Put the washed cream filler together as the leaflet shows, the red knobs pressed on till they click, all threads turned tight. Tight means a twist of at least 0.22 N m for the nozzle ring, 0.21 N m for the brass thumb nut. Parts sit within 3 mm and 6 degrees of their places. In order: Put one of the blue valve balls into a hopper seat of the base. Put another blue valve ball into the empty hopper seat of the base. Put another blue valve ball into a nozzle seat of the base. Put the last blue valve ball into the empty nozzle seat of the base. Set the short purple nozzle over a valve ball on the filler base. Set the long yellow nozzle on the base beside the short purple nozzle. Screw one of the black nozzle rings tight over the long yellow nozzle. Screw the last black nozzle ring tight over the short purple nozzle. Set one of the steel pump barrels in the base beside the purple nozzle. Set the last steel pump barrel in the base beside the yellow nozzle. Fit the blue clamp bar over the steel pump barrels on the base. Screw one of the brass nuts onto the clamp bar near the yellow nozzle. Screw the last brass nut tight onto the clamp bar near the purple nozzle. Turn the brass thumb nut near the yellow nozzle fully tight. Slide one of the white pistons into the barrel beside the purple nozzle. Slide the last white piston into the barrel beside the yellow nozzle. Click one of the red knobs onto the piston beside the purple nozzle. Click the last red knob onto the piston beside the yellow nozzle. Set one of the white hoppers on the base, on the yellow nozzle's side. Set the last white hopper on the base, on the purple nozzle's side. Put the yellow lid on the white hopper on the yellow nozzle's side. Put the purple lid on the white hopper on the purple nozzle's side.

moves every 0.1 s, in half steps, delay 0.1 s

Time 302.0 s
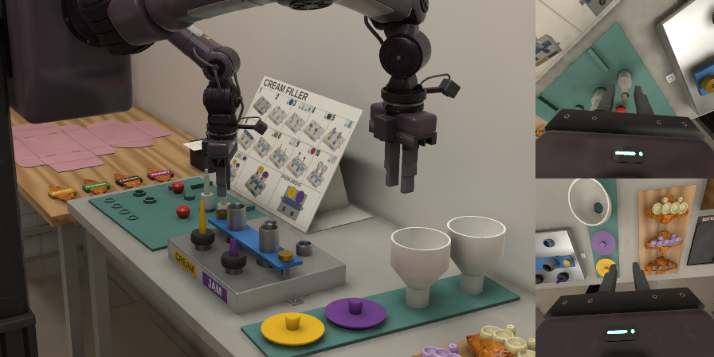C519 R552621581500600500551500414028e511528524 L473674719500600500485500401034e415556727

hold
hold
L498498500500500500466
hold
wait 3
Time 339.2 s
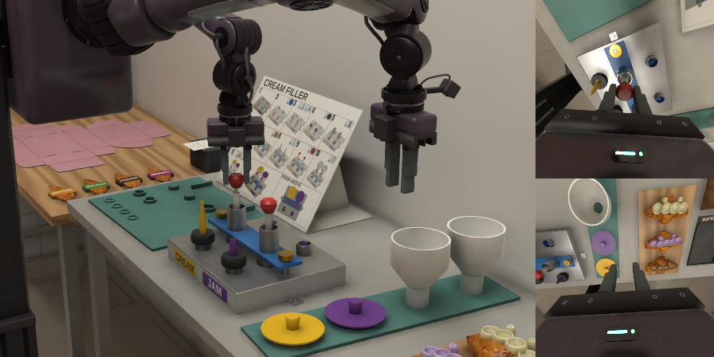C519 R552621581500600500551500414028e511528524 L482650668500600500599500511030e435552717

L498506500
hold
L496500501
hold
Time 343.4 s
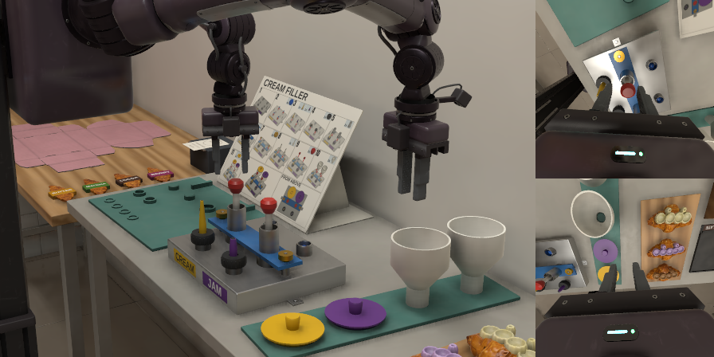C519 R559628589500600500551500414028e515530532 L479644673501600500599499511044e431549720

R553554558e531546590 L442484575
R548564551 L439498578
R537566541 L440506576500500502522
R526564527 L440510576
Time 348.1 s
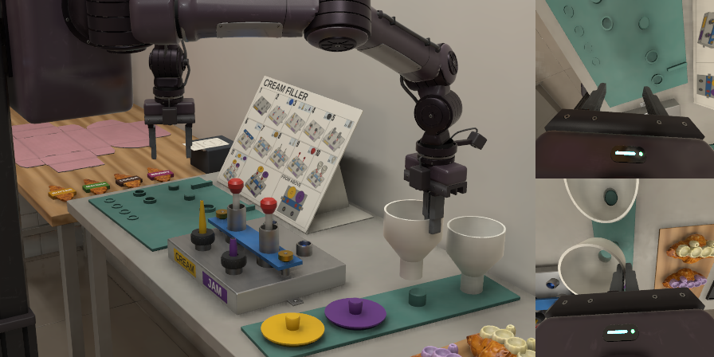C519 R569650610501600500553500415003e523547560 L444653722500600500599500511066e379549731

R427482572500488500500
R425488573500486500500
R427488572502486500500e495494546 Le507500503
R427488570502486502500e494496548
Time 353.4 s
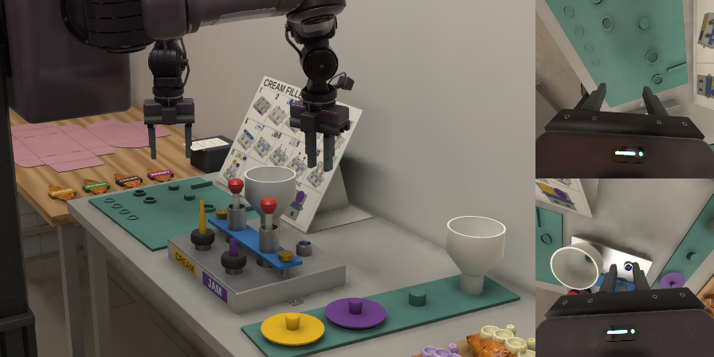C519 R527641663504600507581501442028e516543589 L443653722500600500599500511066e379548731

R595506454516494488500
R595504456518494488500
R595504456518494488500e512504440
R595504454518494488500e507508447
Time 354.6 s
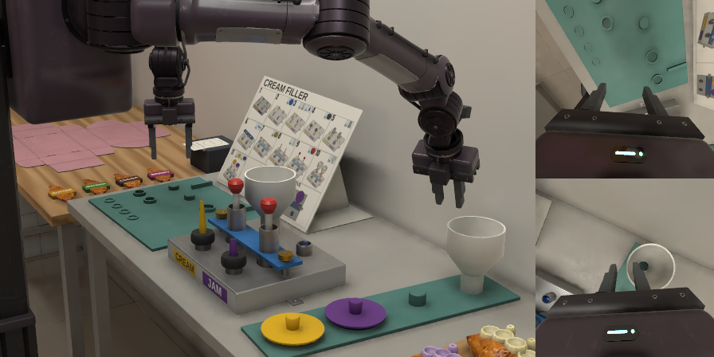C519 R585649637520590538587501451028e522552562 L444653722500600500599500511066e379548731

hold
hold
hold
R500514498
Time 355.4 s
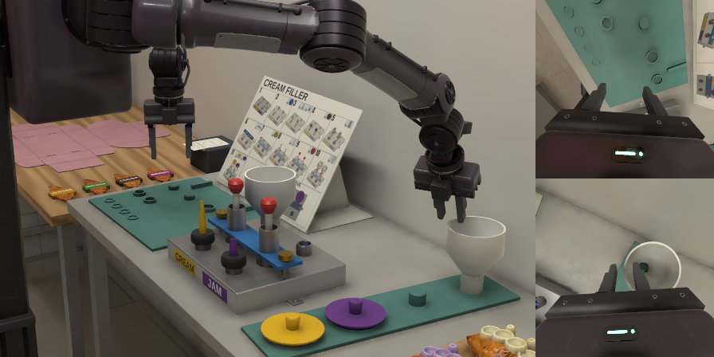C519 R586658638521590538587500451028e522557566 L444653722500600500599500511066e379548731

R495524497
R497510496
hold
hold
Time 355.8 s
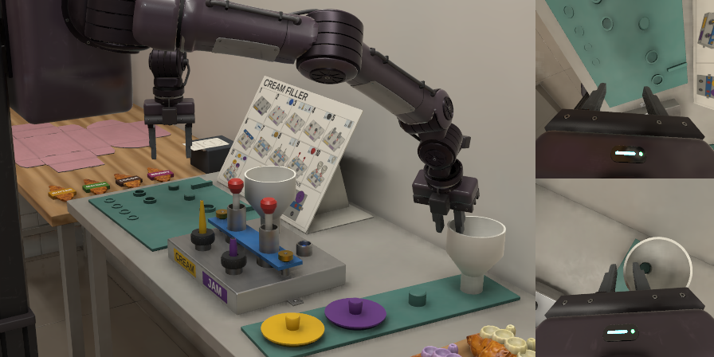C519 R586663638521590538587500451028e521561568 L444653722500600500599500511066e379548731

R497498496500500500472
hold
hold
hold
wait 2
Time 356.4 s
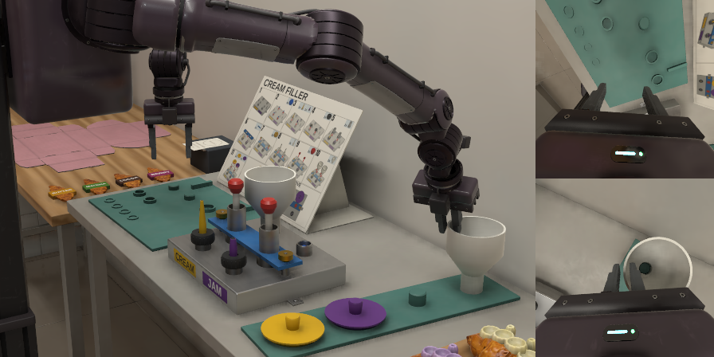C519 R586663638521590538587500451010e521561568 L444653722500600500599500511066e379548731

R498498498
hold
R498496498
R498480498
R495462497
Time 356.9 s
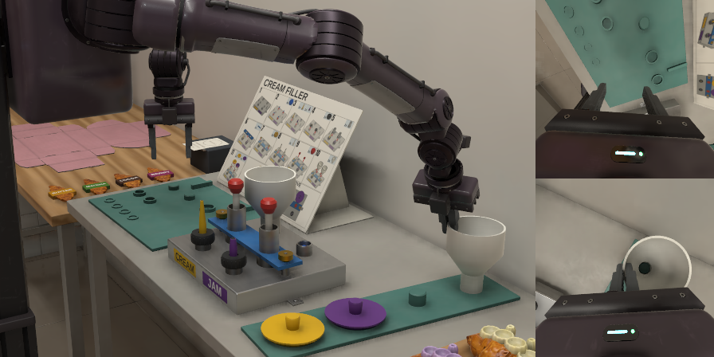C519 R586663638521590538587500451004e521561568 L444653722500600500599500511066e379548731

R484442499e507460482
R466432505e504448473
R439440511502496500500
R413458514500494500500
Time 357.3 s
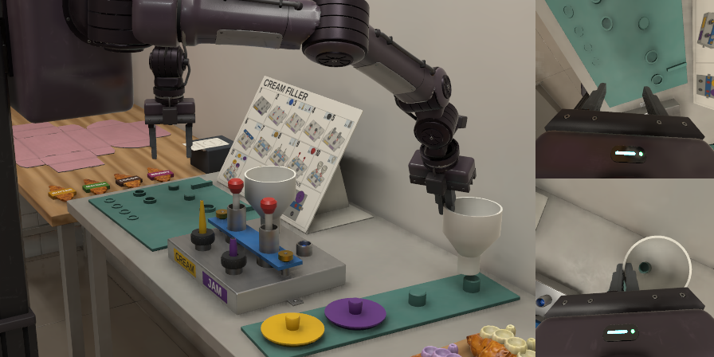C519 R582652639521590538587500451004e522552562 L444653722500600500599500511066e379548731

R402470518500492500500
R398480521500490500500
R398486521500488500500e498486492 Le508502500
R398488521500488500500e500488498
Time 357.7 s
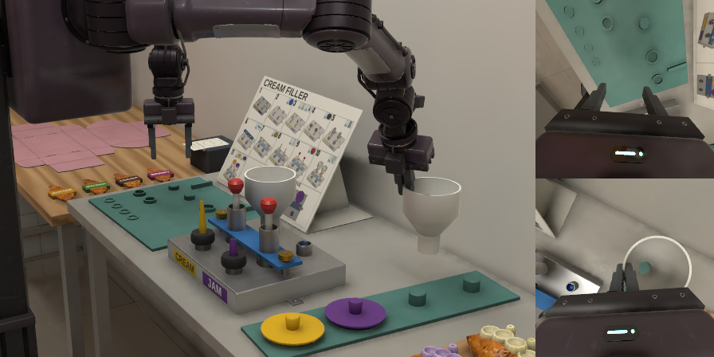C519 R562645643519590539590500457004e522547554 L443653722500600500599500511066e379548731

R398486519500488502500e501494506
R396486520500488502500e502496508
R396486520500488500500e501496514
R396486522500488500500e500492520
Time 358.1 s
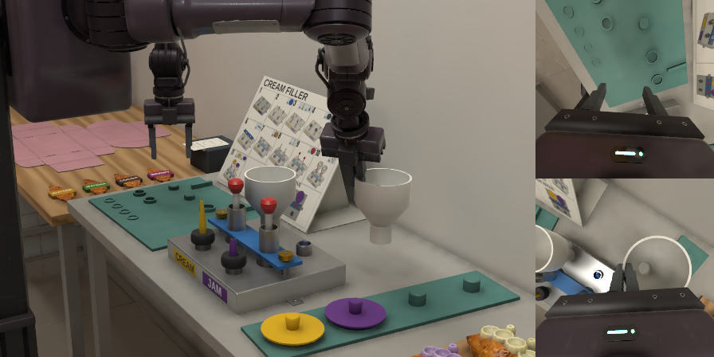C519 R539642648515590541594500465004e522544553 L444653722500600500599500511066e379548731

R398488519500488500500e501496526
R400486521500490500500e500496531
R410498517500494500500
R425510514500496500500
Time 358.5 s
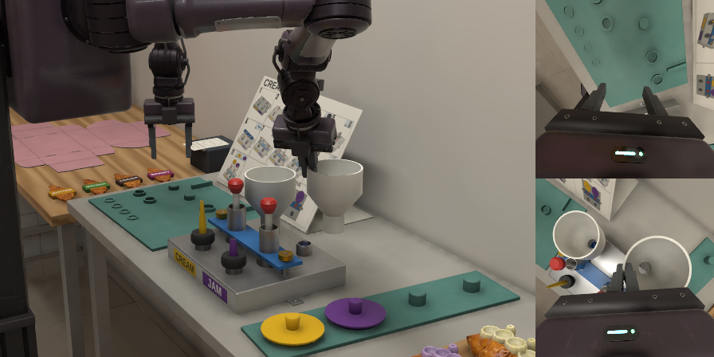C519 R516640653512590542596500473004e522543558 L443653722500600500599500511066e379548731

R451518508500496500500
R476522503
R491514498
hold
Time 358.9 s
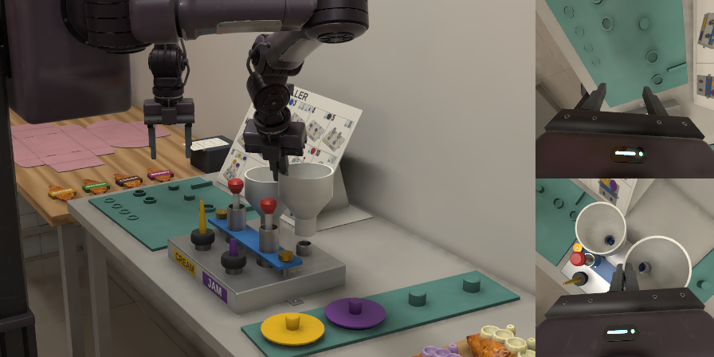C519 R505644656511590542597500475004e522547564 L443653723500600500599500511066e379548731

R499498496
hold
R499500496
R500510498502500500500
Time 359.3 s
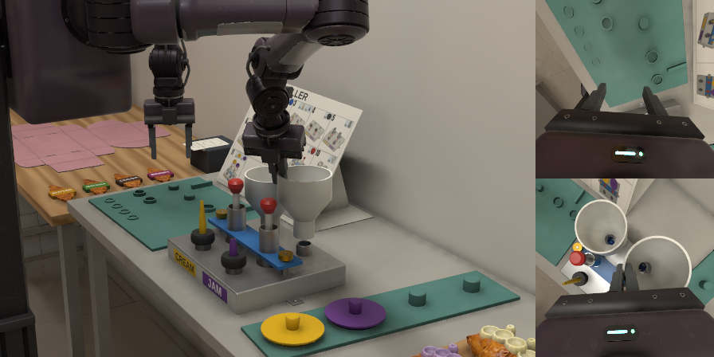C519 R505644656511590542597500475004e522547564 L444653722500600500599500511066e379548731

R500518498504500499500
R499520496
R501520496e500506508
R500520498
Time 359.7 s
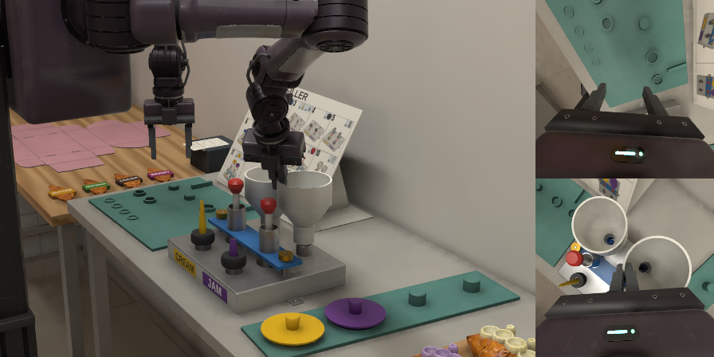C519 R505648656511589543597500475004e522549564 L443653723500600500599500511066e379549731

R498518498
R497518496
R499516496
R499510496
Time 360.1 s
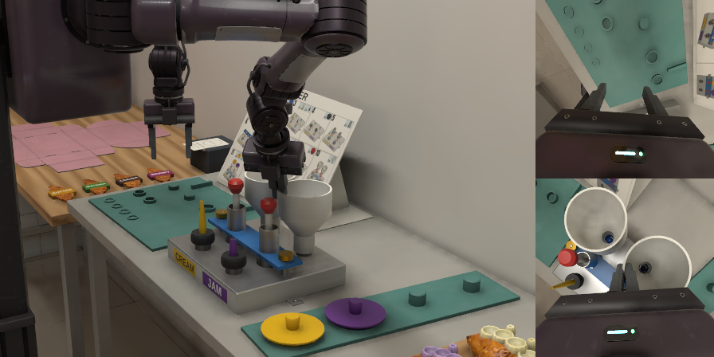C519 R505653656511589543597500475004e522551565 L443653723500600500599500511066e379548731

hold
hold
R500498498500500500518
hold
hold
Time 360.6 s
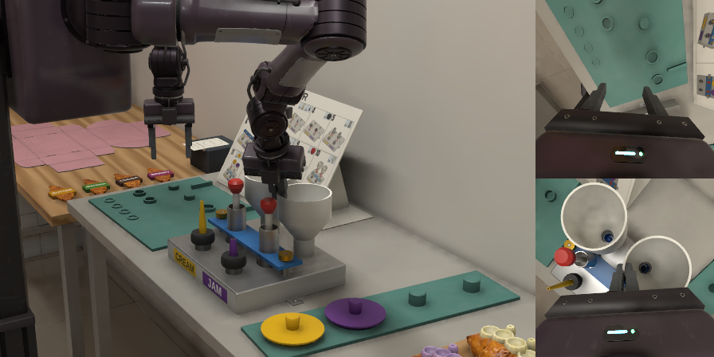C519 R505654656511589543597500476004e522552566 L443653722500600500599500511066e379548731

hold
hold
hold
R499496496
R499482496
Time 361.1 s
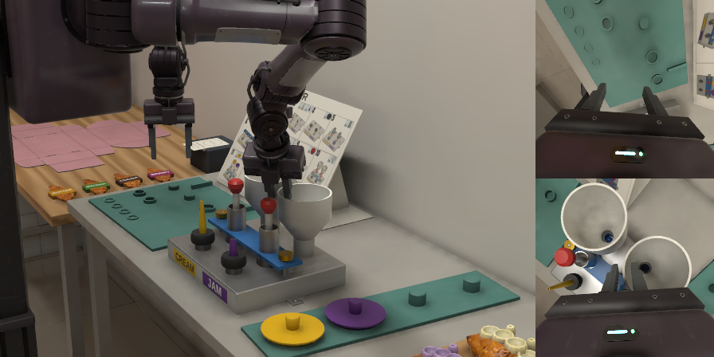C519 R505654656511589543597500476022e522552566 L443653722500600500599500511066e379548731

R499464496
R500446488
R501438475498500500522e501458477
R502454451494500501500
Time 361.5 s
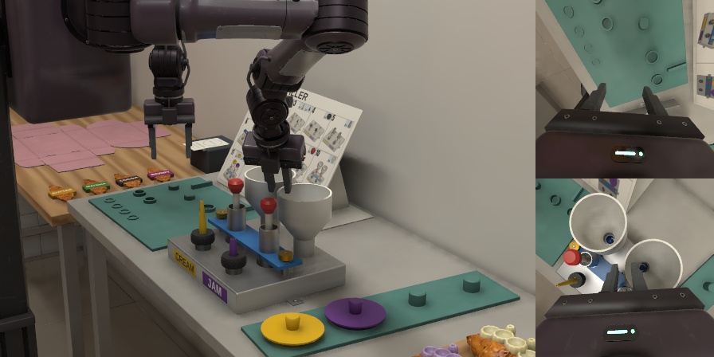C519 R505649656511589543597500476022e523549563 L444653723500600500599500511066e379548731

R504478423490500502500
R505504405485500505500
R505522397481500506500e494492452
R507536398478500504500
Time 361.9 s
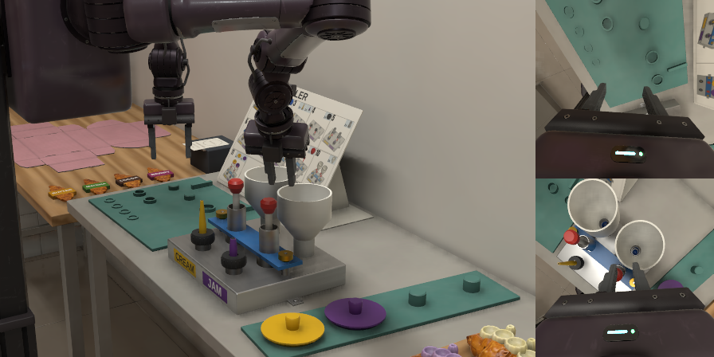C519 R506641640509593536597500475035e522543551 L443653722500600500599500511066e379548731

R506542403477500505500
R504544401477500507500
R504546401477500505500e492524463
R506548403478500504500e492530461
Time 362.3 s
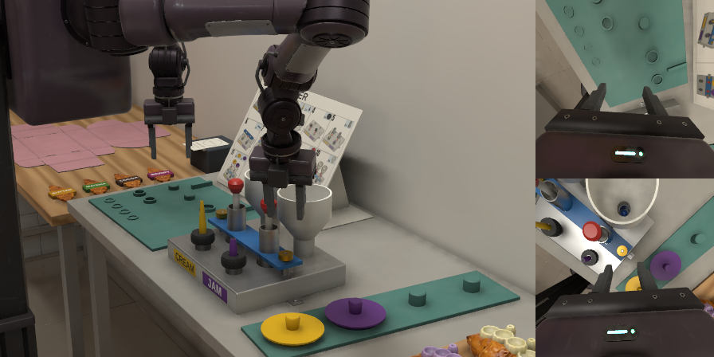C519 R507650618505598520597500475044e520544542 L444653722500600500599500511066e379549731

R507550405480500504500e487536458
R503556407482500504500
R503558418486500503500e485532468
R505558436490500502500e487534476
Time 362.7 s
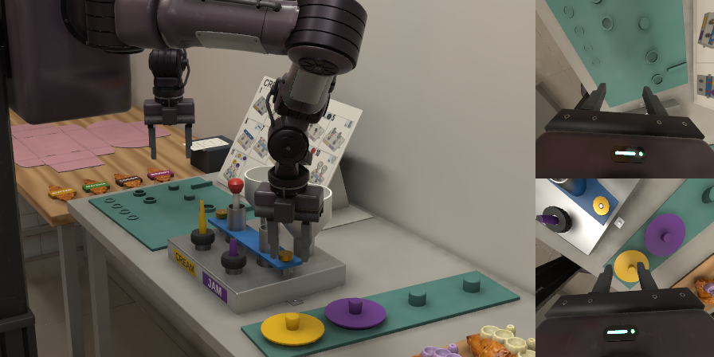C519 R508660600502600507597500475044e517551532 L443653722500600500599500511066e379549731

R503556454
R501546473498500500500
R500530488
R499516496
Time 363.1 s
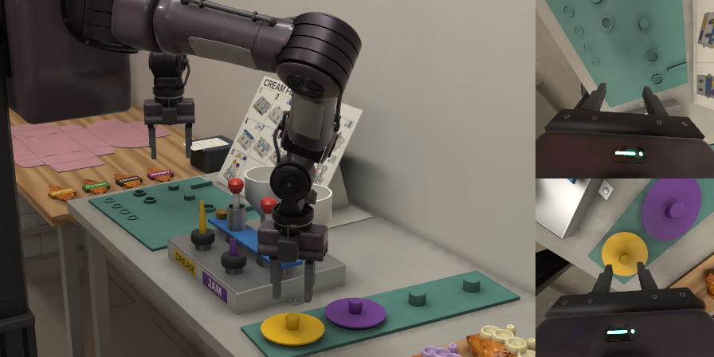C519 R509674586500600500597500475044e515557528 L444653722500600500599500511066e379548731

hold
hold
hold
hold
hold
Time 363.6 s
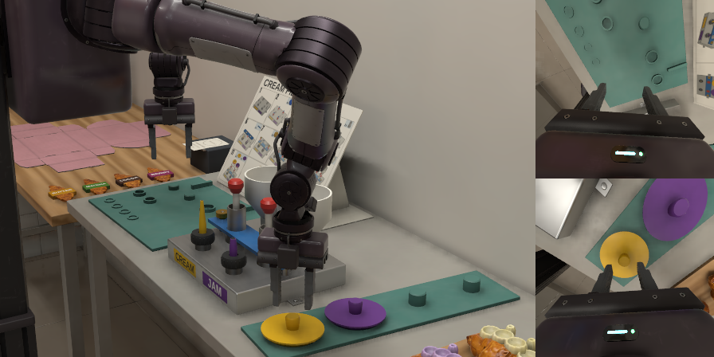C519 R509676586500600500597500476044e515558529 L444653722500600500599500511066e379548731

R498498500
hold
hold
hold
R498514500
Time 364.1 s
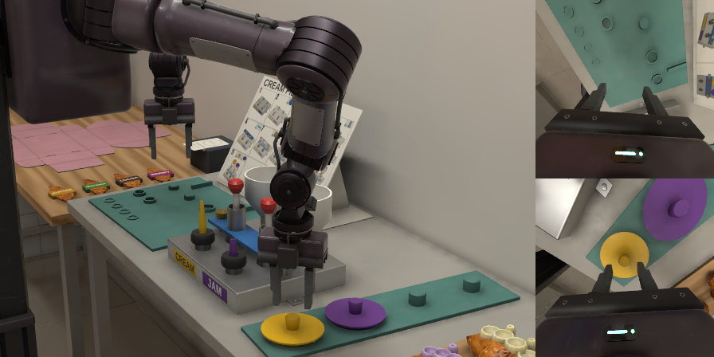C519 R509676586500600500597500475044e515558529 L444653722500600500599500511066e379548731

R496528503
R496532503
R496532503
R498528500
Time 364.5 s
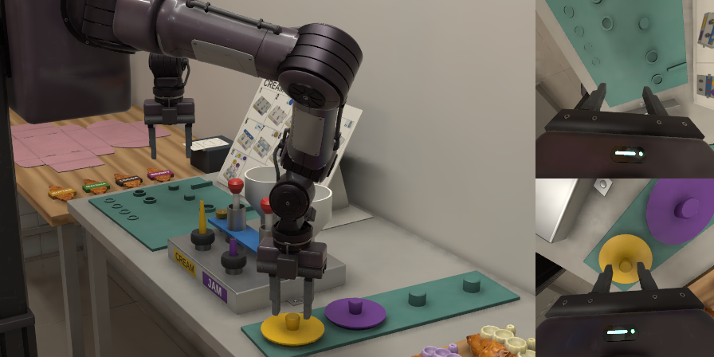C519 R509682587500600500597500475044e516561532 L444653722500600500599500511066e379548731

R498522498
R500512498
hold
hold
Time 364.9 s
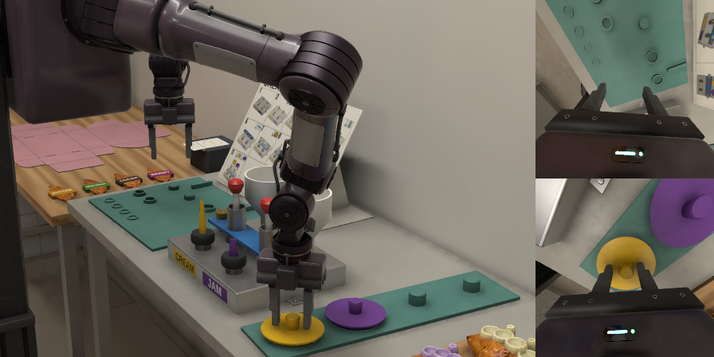C519 R509686587500600500597500475044e516564534 L444653722500600500599500511066e379548731

R498498498500500500460
R498498498500500500460
R500498498500500498460
R500500498500500498460
hold
R498500498
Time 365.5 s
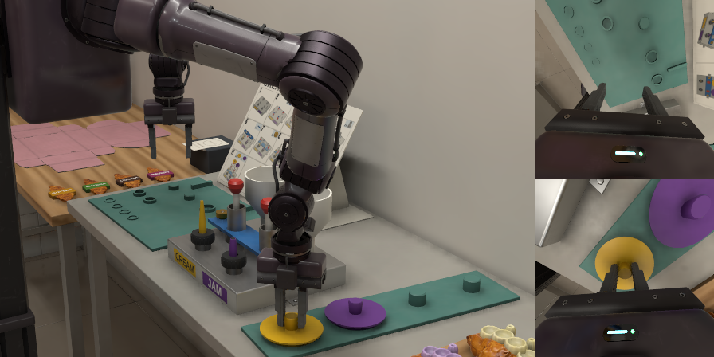C519 R509686587501600500597499475024e516564534 L444653722500600500599500511066e379548731

R498496498
R498482498
R500462500
R500440498
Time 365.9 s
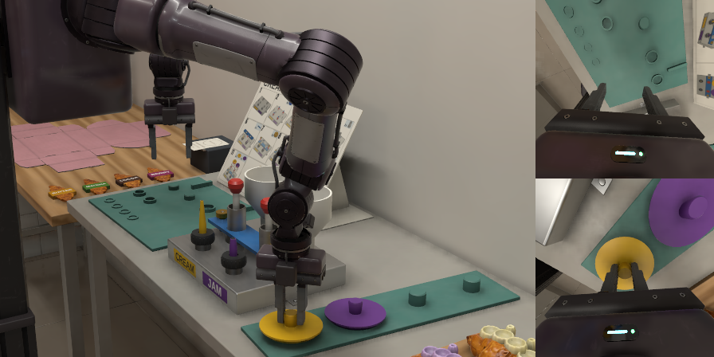C519 R509683587501600500597499476024e516563533 L444653722500600500599500511066e379548731

R498420498
R498406498
R498398500
R499396506
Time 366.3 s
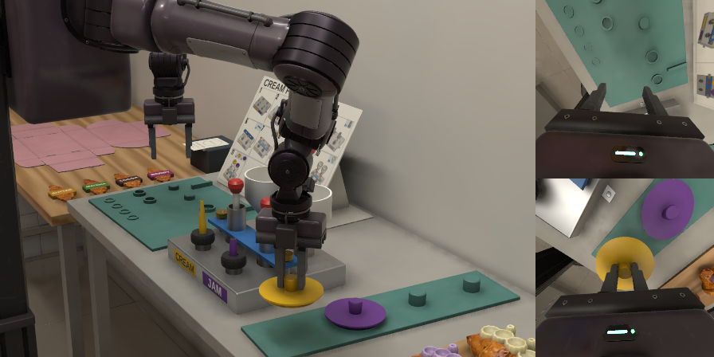C519 R509665587501600500597499475024e514556526 L444653722500600500599500511066e379548731

R498402519e502464502
R493416544e520466537
R490434571e533476569
R490454590e538486592
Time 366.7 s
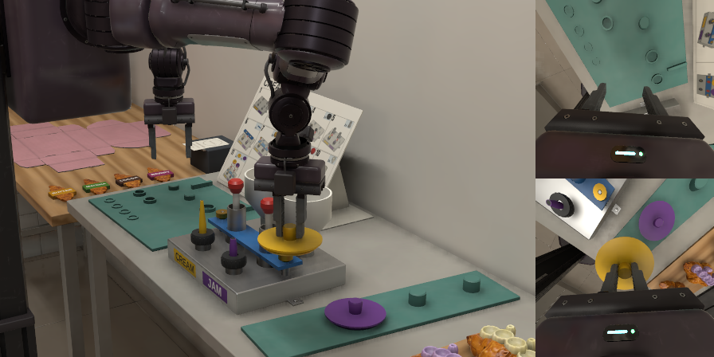C519 R508645594501600500597499475024e514548525 L443653722500600500599500511066e379548731

R490472598500500502500e533488601
R486484601e526480613
R486490601e517480613
R488494601e507486611
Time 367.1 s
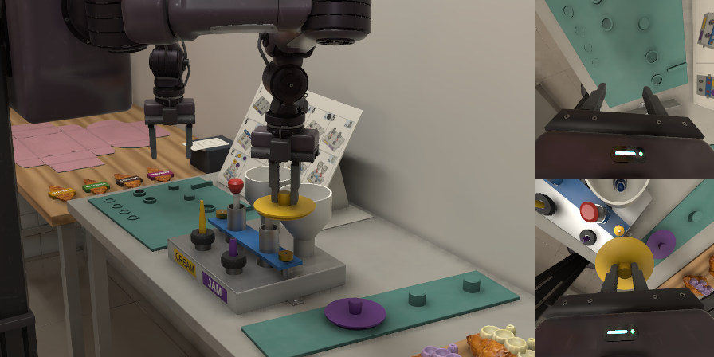C519 R506639617500600499597500475024e522544547 L444653723500600500599500511066e379548731

R488496601
R486498601e490494606
R488498601e480484608
R490496598e475492597
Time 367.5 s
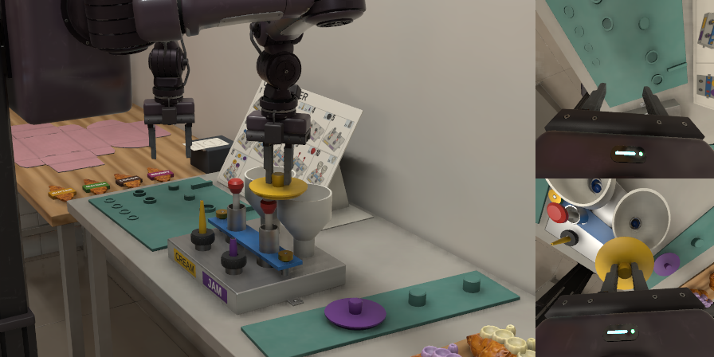C519 R503639640500600499597500475024e521542572 L443653722500600500599500511066e379549731

R490494600e467504597
R488496599e460506594
R487496597
R490498588
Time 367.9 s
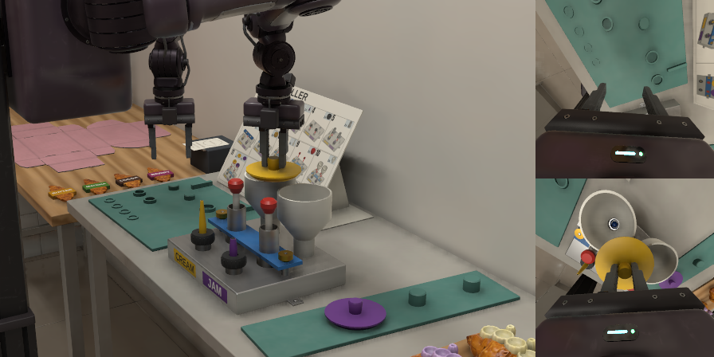C519 R502638661500600499597500475024e514541593 L444653723500600500599500511066e379548731

R491500575
R494510550
R497516525
R499510506
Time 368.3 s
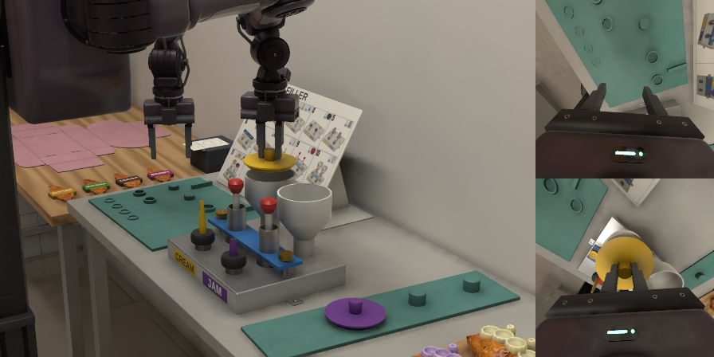C519 R499640679500600500597500475024e505544608 L443653723500600500599500511066e379549731

hold
hold
hold
hold
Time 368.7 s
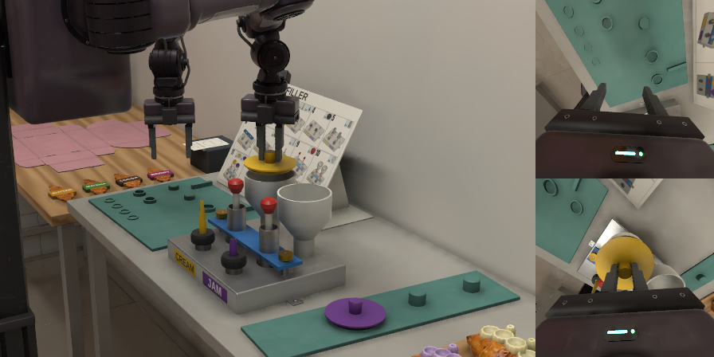C519 R500641679500600500597500475024e504545609 L444653722500600500599500511066e379549731

hold
R499508496 Le506494501
R499516494500500498500
R499516496
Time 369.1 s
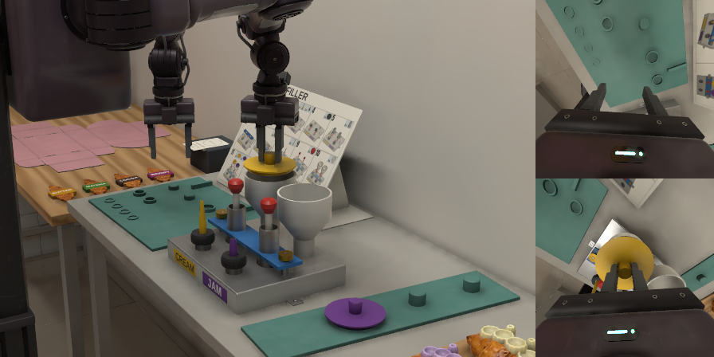C519 R500642679500600500597500475024e503545610 L443653723500600500599500511066e379548731

R499516496
R499514496
R499512496
R499506496
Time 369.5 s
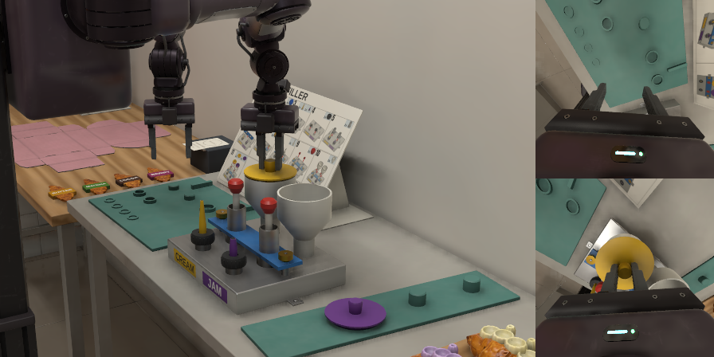C519 R500646679501600500597499475024e503547611 L443653723500600500599500511066e379548731

hold
hold
R497500495500500500515
hold
hold
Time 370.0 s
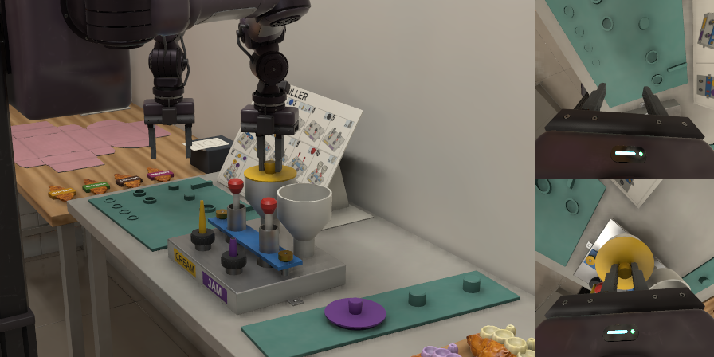C519 R500647679501600500597499475024e502548611 L443653723500600500599500511066e379548731

R499500496
hold
hold
R499488496
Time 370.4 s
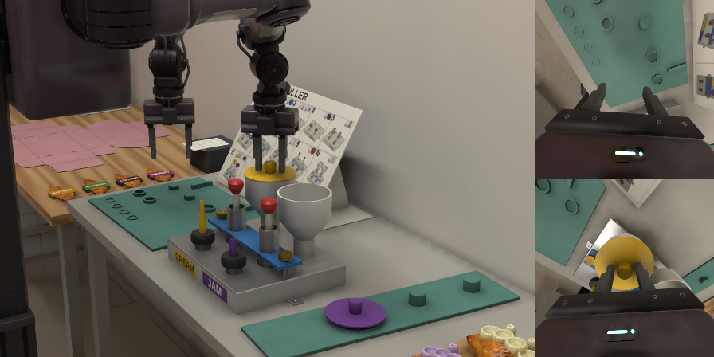C519 R500647679501600500597499475039e502548611 L443653723500600500599500511066e379548731

R499472496
R505460485502500500506
R515456464
R527466441
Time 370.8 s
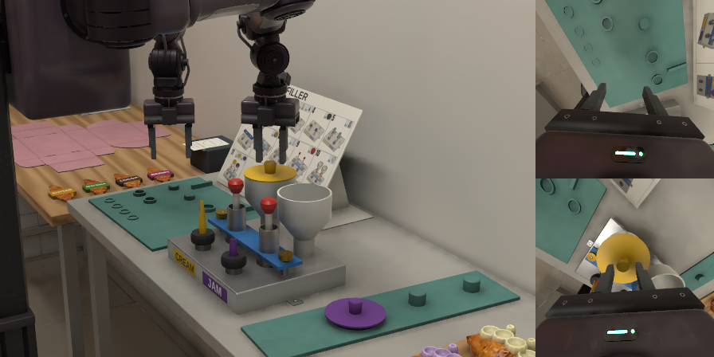C519 R501641677501600500597499476039e504545609 L443653723500600500599500511066e379548731

R537484421
R540502410e541488430
R542512407
R540516410
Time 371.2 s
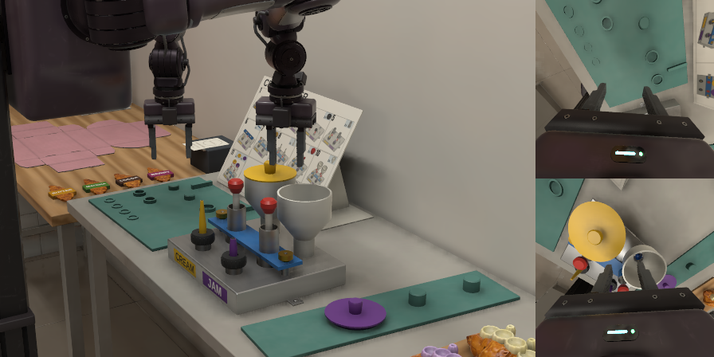C519 R508638663501600501597499475045e514541594 L444653722500600500599500511066e379548731

R540518410
R540518410
R542516407498500500500e517498425
R542518407e512496428
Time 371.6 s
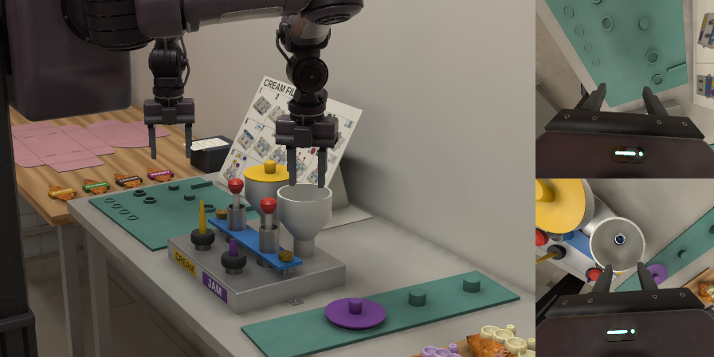C519 R518643641501600500597499475045e521541575 L443653723500600500599500511066e379548731

R542518409e506500431
R540522410e503504426
R541524412e498508431 Le506498499
R541532412e496512442
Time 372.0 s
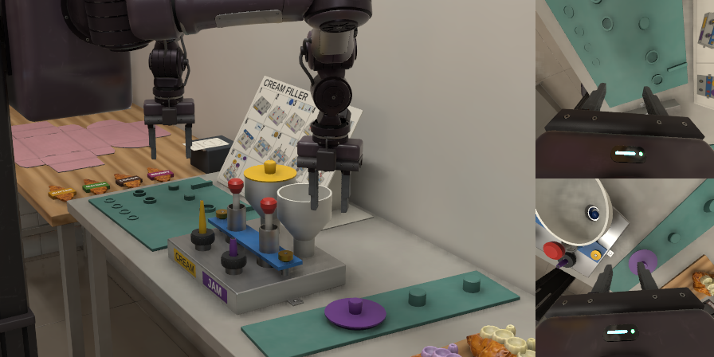C519 R528647621501600500597499475045e522541558 L443653722500600500599500511066e379548731

R538542417
R532554428e495538456
R527570443
R517578462
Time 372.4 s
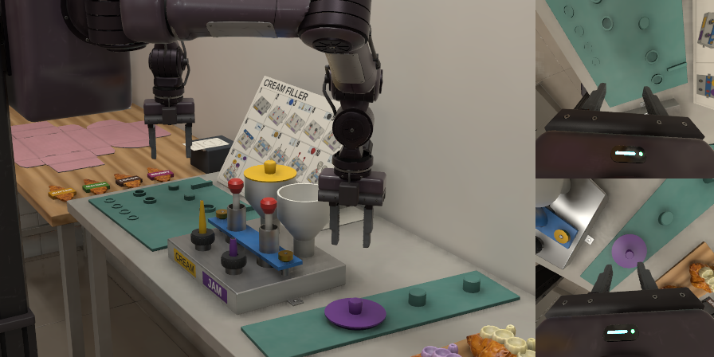C519 R536658604500600500597500475045e521546545 L444653722500600500599500511066e379548731

R505576483
R500562498
R498544502
R498524500
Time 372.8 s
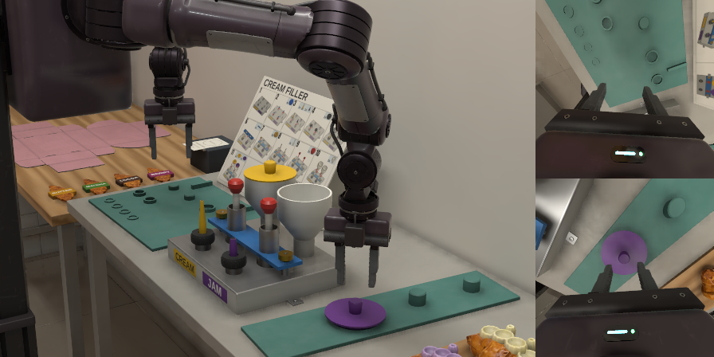C519 R538674601500600500597500476045e521555546 L444653722500600500599500511066e379548731

hold
hold
hold
hold
